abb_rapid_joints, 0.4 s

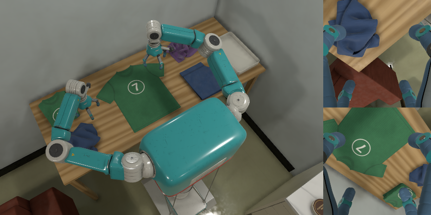R joints 96 35 -57 76 97 -110 -26, 488 -101 1263, 0 0 -100, 0 100 0, 101, tips 0 -58 123, 57 0 123, 0 57 123, -57 0 123. L joints 69 65 -51 97 -90 102 -44, 477 322 1145, 0 0 -100, 0 -100 0, 101, tips 0 58 124, 57 0 124, 0 -57 124, -57 0 124. Torso joints 568. Base. Camera -265 328 2351, 40 -25 -88, -53 -85 0
T_ROB_R: MoveAbsJ [96.3,34.9,-57.0,76.2,96.7,-110.1,-26.3], vmax, fine, tool0;
T_ROB_R: g_MoveTo 100.9;
T_ROB_R: Set_thumb [0.0,-57.6,123.2];
T_ROB_R: Set_index [56.7,0.0,123.3];
T_ROB_R: Set_middle [0.0,56.7,123.3];
T_ROB_R: Set_ring [-56.7,0.0,123.3];
T_ROB_L: MoveAbsJ [68.9,64.8,-51.1,96.7,-89.5,101.9,-44.3], vmax, fine, tool0;
T_ROB_L: g_MoveTo 101.3;
T_ROB_L: Set_thumb [0.0,57.8,123.6];
T_ROB_L: Set_index [56.9,0.0,123.5];
T_ROB_L: Set_middle [0.0,-56.9,123.5];
T_ROB_L: Set_ring [-56.9,0.0,123.6];
Set_torso [568.3];
Set_base [0.0,0.0,0.0];

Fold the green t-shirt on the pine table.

T_ROB_R: MoveAbsJ [94.2,43.0,-67.1,88.8,100.9,-99.0,-23.3], vmax, fine, tool0;
T_ROB_R: g_MoveTo 74.6;
T_ROB_R: Set_thumb [0.0,-47.1,123.4];
T_ROB_R: Set_index [38.9,0.0,123.4];
T_ROB_R: Set_middle [0.0,38.9,123.4];
T_ROB_R: Set_ring [-38.9,0.0,123.4];
T_ROB_L: MoveAbsJ [67.4,59.9,-53.3,101.8,-92.2,99.4,-35.8], vmax, fine, tool0;
T_ROB_L: g_MoveTo 75.5;
T_ROB_L: Set_thumb [0.0,47.6,123.6];
T_ROB_L: Set_index [39.2,0.0,123.5];
T_ROB_L: Set_middle [0.0,-39.2,123.5];
T_ROB_L: Set_ring [-39.1,0.0,123.5];
Set_torso [566.9];
Set_base [-0.1,0.0,0.0];
